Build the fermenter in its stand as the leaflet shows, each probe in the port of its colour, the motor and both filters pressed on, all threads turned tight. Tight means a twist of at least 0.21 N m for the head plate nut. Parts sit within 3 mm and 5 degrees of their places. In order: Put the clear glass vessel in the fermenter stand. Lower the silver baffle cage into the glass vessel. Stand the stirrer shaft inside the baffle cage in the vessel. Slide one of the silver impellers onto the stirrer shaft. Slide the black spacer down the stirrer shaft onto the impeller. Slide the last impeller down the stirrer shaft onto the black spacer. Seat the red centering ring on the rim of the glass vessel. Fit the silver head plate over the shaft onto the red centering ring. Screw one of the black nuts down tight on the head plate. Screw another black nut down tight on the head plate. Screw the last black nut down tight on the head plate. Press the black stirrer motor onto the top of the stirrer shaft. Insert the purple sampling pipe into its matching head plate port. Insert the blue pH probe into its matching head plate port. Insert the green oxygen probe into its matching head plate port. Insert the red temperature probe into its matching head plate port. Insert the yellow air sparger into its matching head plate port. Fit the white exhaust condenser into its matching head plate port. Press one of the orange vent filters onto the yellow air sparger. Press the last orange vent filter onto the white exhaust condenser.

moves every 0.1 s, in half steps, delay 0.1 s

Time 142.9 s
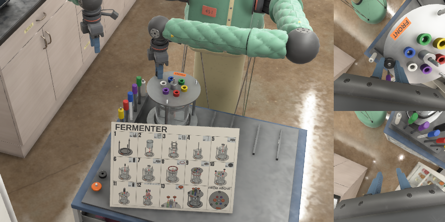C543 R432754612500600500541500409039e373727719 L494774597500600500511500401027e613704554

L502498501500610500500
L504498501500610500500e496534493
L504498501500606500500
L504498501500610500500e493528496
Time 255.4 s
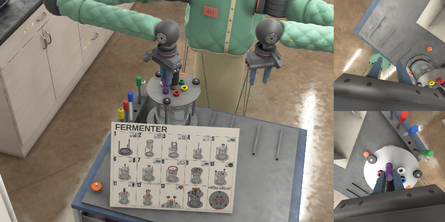C543 R501764572501600500432500574020e396716643 L584754562500600500402500479040e707719579

R499514504
hold
hold
hold
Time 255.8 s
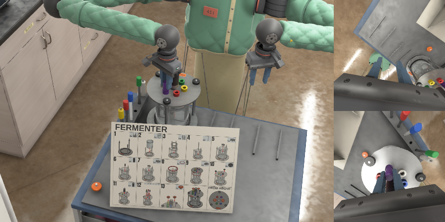C543 R501768572500600500432501574020e396718643 L584754562500600500402500479040e707719579

R499498502500498500510
R499498502500498500509
hold
hold
R499488504
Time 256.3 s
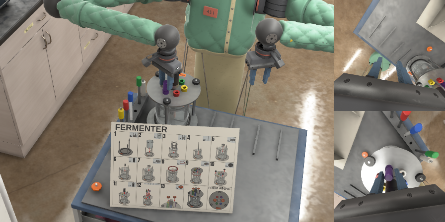C543 R501768572500600500432500573029e396718643 L584754562500600500402500479040e707719579

R501470504
R499448502
R492424502e506468500
R470440506500500500503e494478516
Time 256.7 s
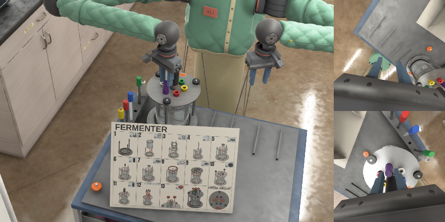C543 R501762572500600500432501573029e396716643 L584754562500600500402500479040e707719579

R438484508e473504540
R413528508500502500506
R405546508
R413552508
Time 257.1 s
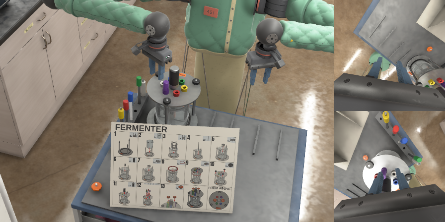C543 R487759573500600500432501573035e389717656 L584754563500600500402500479040e707719579

R425548507
R442540507501500502503
R456530505
R468520504
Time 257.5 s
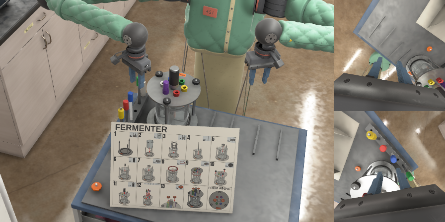C543 R472768575500600500432500573038e384722665 L584754562500600500402500479040e708719579

R478512504
R488504503
R494500502
R498500501
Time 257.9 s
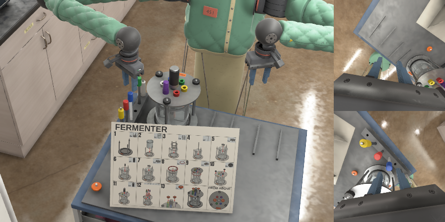C543 R467772575500600500432500573038e382724669 L584754562500600500402500479040e707719579

hold
hold
hold
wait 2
R504496501
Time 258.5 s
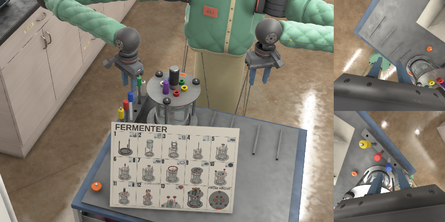C543 R466772575500600500432500573038e382724669 L584754562500600500402500479040e707719579

hold
hold
hold
R501512504e504502491
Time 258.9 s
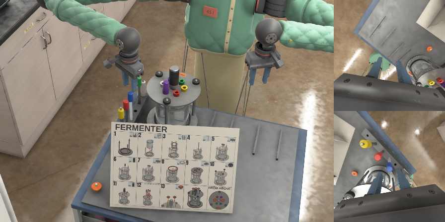C543 R467772575500600500432500573038e382724668 L584754562500600500402500479040e707719579

R501528504
R502540501
R502544501
R501538504
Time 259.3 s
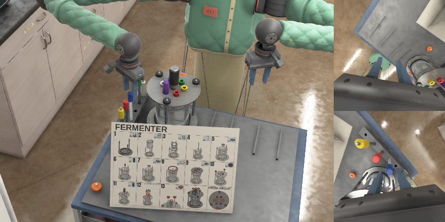C543 R467781575500600500432500573038e382727668 L584754562500600500402500479040e707719579

R501524502
R503512503
hold
hold
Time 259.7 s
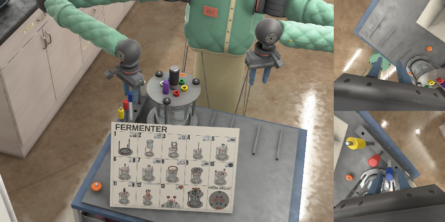C543 R467784575500600500432500573038e382729668 L584754562500600500402500479040e707719579

R501496502500498500462
hold
hold
R501498502
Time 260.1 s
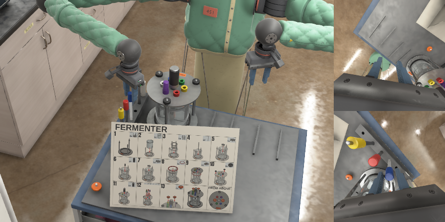C543 R467784575500600500432500573020e382729668 L584754562500600500402500479040e707719579

hold
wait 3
R501480502
R501458502
R502432501e506472490
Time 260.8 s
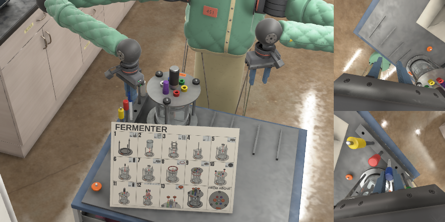C543 R467782575500600500432500573019e382727669 L584754562500600500402500479040e707719579

R505412503
R512396505500498500500
R519396510500494500500
R526398512500490500500
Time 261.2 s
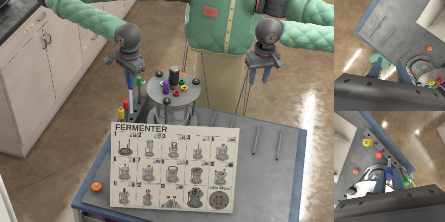C543 R468765575500600500431500572019e383721668 L584754563500600500402500479040e707719579

R533400514500486500500e520456472
R539402517500486500500e523452469
R544406520500484500500
R558418524500478500500
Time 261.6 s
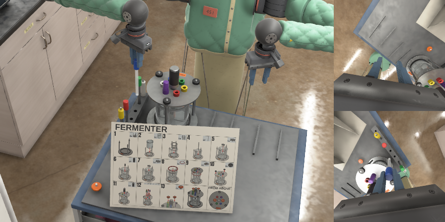C543 R475744578500600500425500566019e386711664 L584754562500600500402500479040e707719579

R572434529502472499500
R583450534502468499500
R586464538500468500500
R584476536500468500500e533478452
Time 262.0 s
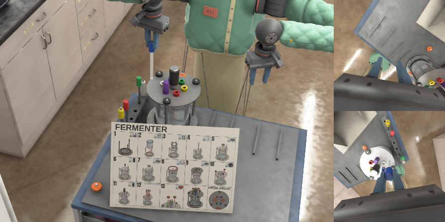C543 R492728584500600501411499547019e393702653 L584754562500600500402500479040e707719579

R574488532500472500500
R549512520499482498500
R524532512499490498500
R504530507
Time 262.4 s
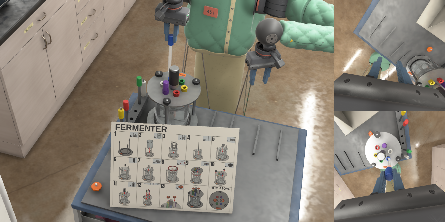C543 R506729589500600500405500530019e398701647 L585754562500600500402500479040e707719579

R497518503
R499508502
R501504504
hold
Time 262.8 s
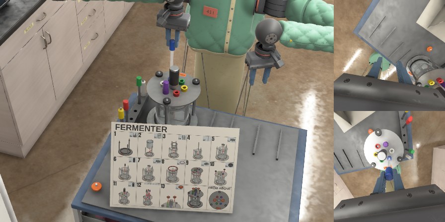C543 R506733589500600500404500529019e397702647 L584754562500600500402500479040e707719579

hold
hold
hold
hold
hold
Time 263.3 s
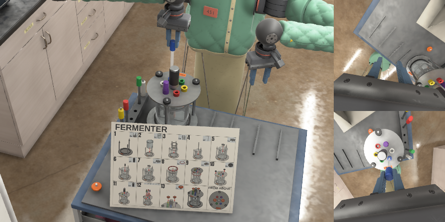C543 R506733589500600500404500530019e397702647 L584754562500600500402500479040e707719579

R497498505
hold
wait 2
R499500502
R499504504
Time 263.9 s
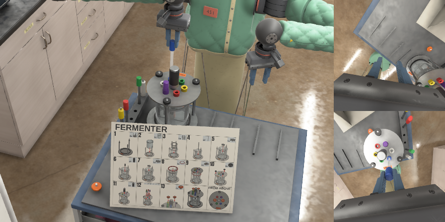C543 R506733589500600500404500530019e397703647 L584754562500600500402500479040e707719579

R499510504
R499514504
R499516502
R499522502
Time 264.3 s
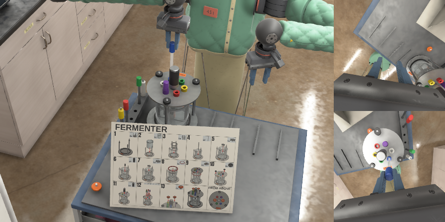C543 R506736590500600500404500529019e396704647 L584754562500600500402500479040e707719579

R499540502
R499558502e495530495
R499570504
R499574504
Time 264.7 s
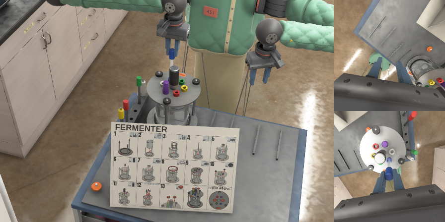C543 R506747590500600500404500529019e395710647 L584754562500600500402500479040e707719579

R499572504
R499562502
R499548502
R499534504
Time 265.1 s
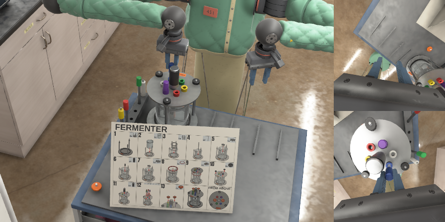C543 R506761590500600500404500529019e394716646 L584754562500600500402500479040e707719579

R499524504
R499516502
hold
Re501496498
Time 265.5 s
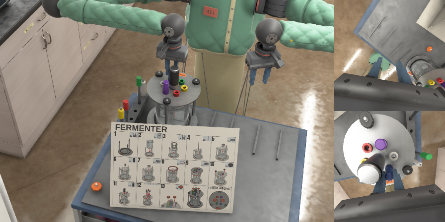C543 R506768590500600500404500530019e394720646 L584754562500600500402500479040e707719579

hold
hold
R499498502500500500510
R499498502500500500509
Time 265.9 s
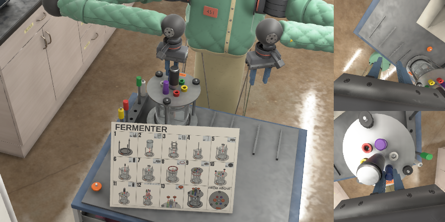C543 R506768590500600500404500529019e394719646 L584754562500600500402500479040e707719579

hold
hold
R499494504
R499478504
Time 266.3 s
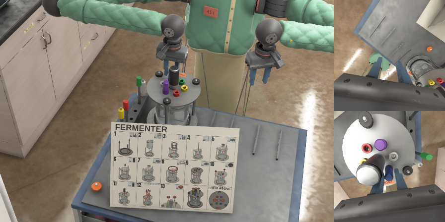C543 R506768590500600500404500530028e394719646 L584754562500600500402500479040e707719579

R501458502
R501432502
R497414505
R487408505
